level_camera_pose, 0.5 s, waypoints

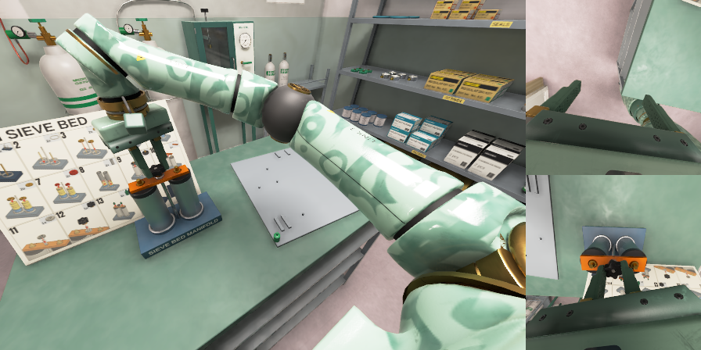R -231 254 324, 1 100 0, -65 0 -76, 27. L -514 228 -51, 0 100 0, 83 0 56, 110. Base. Head -34 40. Camera 460, 0 65 76, 100 0 0
R442563331501600500435500424027 L371557237500600500583500556110 B500500500 E500500

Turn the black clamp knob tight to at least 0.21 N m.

R442564331501600499432500427043 L372557237500600500583500556110 E501500
